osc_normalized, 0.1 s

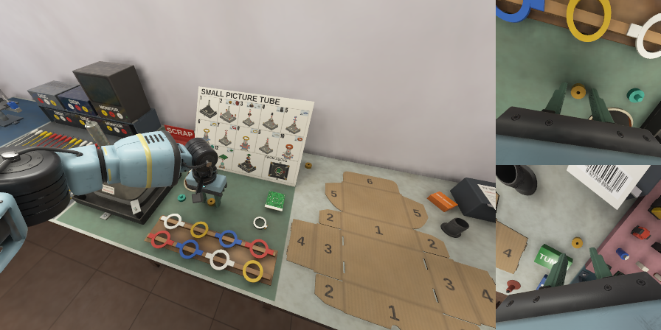R 376 -753 74, 0 0 -100, 46 -89 0, 42. L 577 122 14, 1 1 -100, 31 95 1, 42. Base. Head 0 44. Camera 196 -1 554, 72 0 -70, -1 -100 0

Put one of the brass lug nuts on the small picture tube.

[0.000, 0.000, 0.000, 0.000, 0.000, 0.000, 0.23, 0.000, 0.000, 0.002, 0.000, 0.000, 0.000, 0.65, 0.000, 0.000, 0.000, 0.000, 0.000]
